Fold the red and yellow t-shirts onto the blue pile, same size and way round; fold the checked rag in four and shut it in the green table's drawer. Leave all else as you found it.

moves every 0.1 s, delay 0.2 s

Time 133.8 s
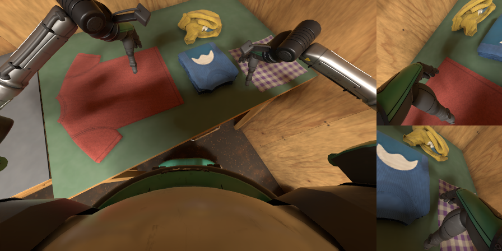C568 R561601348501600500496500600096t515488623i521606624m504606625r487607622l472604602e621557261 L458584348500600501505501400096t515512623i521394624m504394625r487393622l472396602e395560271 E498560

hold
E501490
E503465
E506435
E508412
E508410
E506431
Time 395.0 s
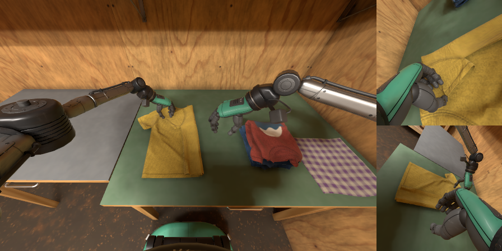C546 R534586326500600500405500531035t515521624i521572625m504572625r487572622l472574609e622541267 L472618380500600500407500464026t515473624i521433625m504433626r487432621l472430609e424550297 E500540

L495500500
hold
hold
R494501498 L499497500t500503501i500497500m500497500r500497500l500497500
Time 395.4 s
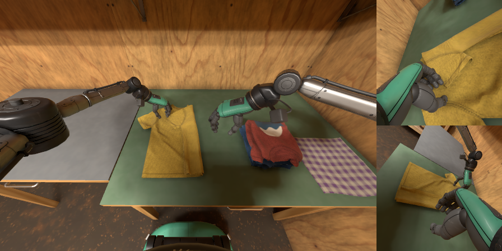C546 R534586326500600500405500531035t515521624i521572625m504572625r487572622l472574609e622541267 L468618380500600500407500464026t515473624i521433625m504433626r487432621l472430609e422549297 E500540

R486502496500499500500 L499495500500499500500t500505501i500496500m500496500r500496500l500496500
R477504493 L498492500t500504500
R471505491500498500500e489501516 L496491500500499500500
R467506489500498500500 L495490499500499500500
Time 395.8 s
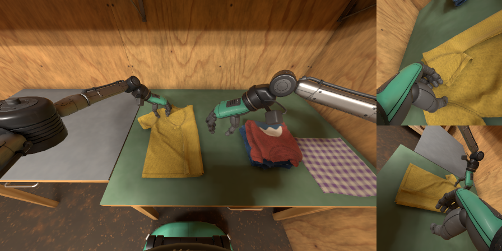C546 R531587325500600500405500530035t515521624i521572625m504572625r487572622l472574609e621541268 L468617380500600500407500463032t515477625i521430625m504430626r487429621l472427609e421548297 E500540

R465506488500497500500 L494490499
R464508487500497500500 L493491499500499500500
R464509488 L492491500500498500500
R465510489500498500500 L490492500
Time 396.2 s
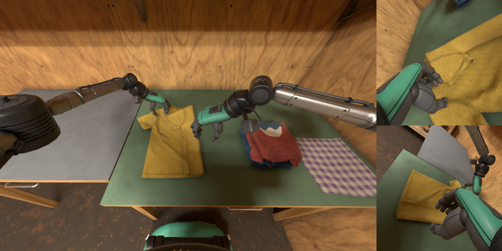C546 R517590321500600500404500527035t515521624i521572625m504572625r487572622l472574609e615543276 L466613380500600500407500462034t515478624i521429625m504429626r487428621l472426609e419546296 E500540

R465510489500497500500 L490494499500499500500
R465510489501497500500e477504520 L490495499500499500500
R465510488501497500500 L489497499
R465510488 L487498499499498500500
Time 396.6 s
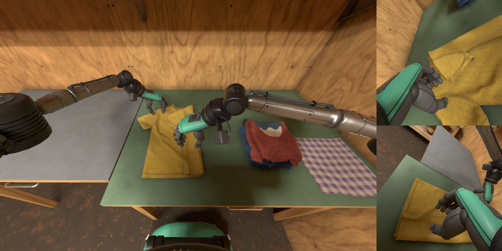C546 R502594316500600499403501524035t515521624i521572625m504572625r487572622l472574609e607546284 L462610380500600500408500460034t515478624i521429625m504429626r487428621l472426609e416545295 E500540

R464511487500498501500 L486499499
R464512487 L484500498500498500500
R464512487500498501500 L482500498
R464513488 L480500499500498500500
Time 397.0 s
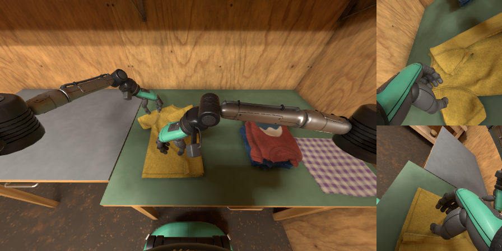C546 R487598311500600500402500520035t515521624i521572625m504572625r487572622l472574609e596549292 L456610379500600500409500458034t515478624i521429625m504429626r487428621l472426609e413544294 E500540

R465515488500498500500 L479500499500498500500
R469517490e470508508 L480500499500498500500
R473519492501498500500e474508506 L482501499
R478522494e478511503 L485507500500499500500
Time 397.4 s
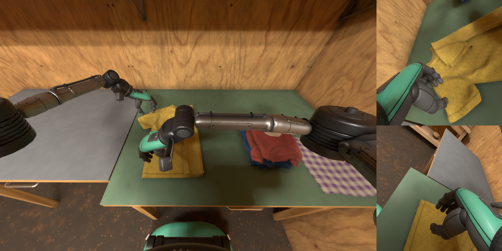C546 R473604306501600499402501518035t515521624i521572625m504572625r487572622l472574609e582553297 L448610379500600500410500456034t515478624i521429625m504429626r487428621l472426609e409545291 E500540

R482525496e483514500 L488515499e501505500
R488522498e488512498 L491518500e504505501
R492517499e492509498 L495517500
R496510499e496505499 L498510500
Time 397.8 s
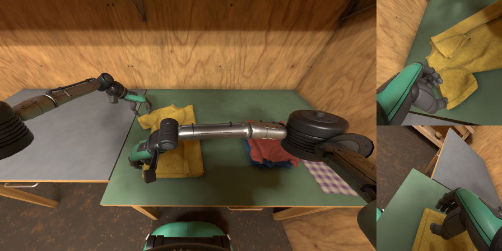C546 R464614304501600500401501516035t515521624i521572625m504572625r487572622l472574609e573557298 L442614379500600500411500455034t515478624i521429625m504429626r487428621l472426609e408546290 E500540

L499503500
hold
hold
R500501500 L497500498
L495501496
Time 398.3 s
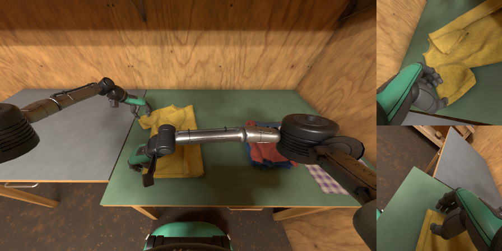C546 R462618304500600500401500517035t515521624i521572625m504572625r487572622l472574609e570560298 L441617379500600500411500455034t515478624i521429625m504429626r487428621l472426609e409548291 E500540

R500502500 L493501495
R500502500 L494500495
L496500496
hold
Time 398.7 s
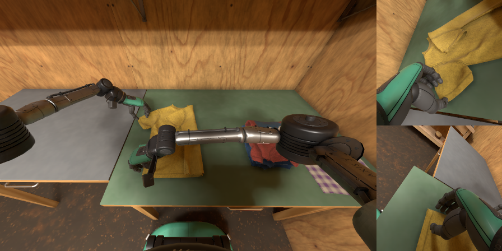C546 R463618304500600500401500517035t515521624i521572625m504572625r487572622l472574609e570560298 L439618377500600500411500455034t515478624i521429625m504429626r487428621l472426609e408548290 E500540

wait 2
R500500499 L500500500
R500501499 L500501500
R500503499 L500503500
R500504500 L501504500
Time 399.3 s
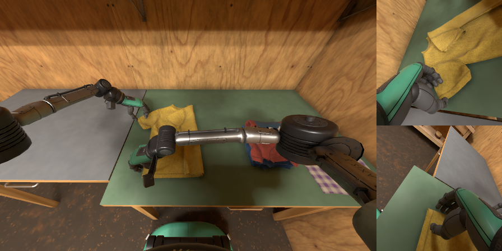C546 R462619304500600500401500517035t515521624i521572625m504572625r487572622l472574609e570560298 L438618377500600500411500455034t515478624i521429625m504429626r487428621l472426609e406548289 E500540

R500504500 L501504500
R500504500 L500504500
R500503500 L500504500
R500503500 L499505500i500499500
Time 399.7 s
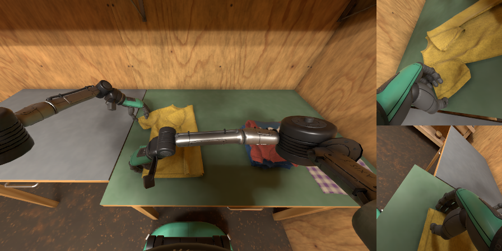C546 R462620304500600500401500517035t515521624i521572625m504572625r487572622l472574609e570561297 L439619377500600500411500455034t515478624i521429625m504429625r487428621l472426609e407548289 E500540

hold
Lm499498500
hold
Rt501501500 L499504499i500498501m499497501
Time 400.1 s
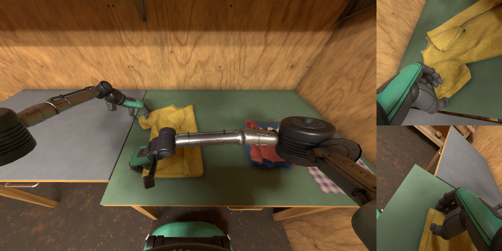C546 R462620304500600500401500517035t514521624i521572625m504572625r487572622l472574609e570561298 L439620377501600501411501455033t515478624i521430625m504430625r487428621l472426609e407549290 E500540

Li500497501
hold
Rt501503500i500498500m500497500r500497500l500496500 Lt500497500i500501500m500501500r500502500l500503500
Rt501505500i500496500m500495500r500494500l500494500 Lt500495500i500505500m500504500r500504500l500505500
Ri500496500m500495500 Lr500504500l500505500
Ri500496500m500495500r500494500l500495500 Lt500496500i500505500m500504500r500504500l500505500
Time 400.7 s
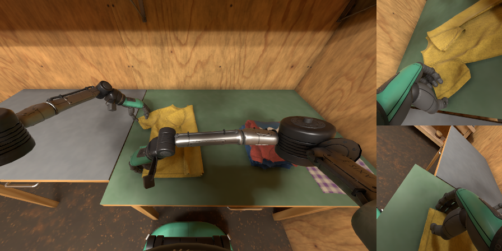C546 R462620304501600500401501517035t515521624i521571625m504571625r487572622l472574609e570561298 L439620377501600501411501454033t515477624i521430625m503429625r487429621l472427609e407549289 E500540

R500503500t500504500i500496500m500495500r500494500l500495500 Lt500496500i500505500m500504500r500504500l500505500
Rt500504500i500496500m500495500r500494500l501495500 Lt500496500i500505500m500504500r500504500l500505500
Rt500505500i500495500m500495500r500494500l501495500 Lt500496500i500505500m500504500r500504500l500505500
Rt500506500i500495500m500495500r500494500l500495500 Lt500496500i500505500m500504500r500504500l500505500
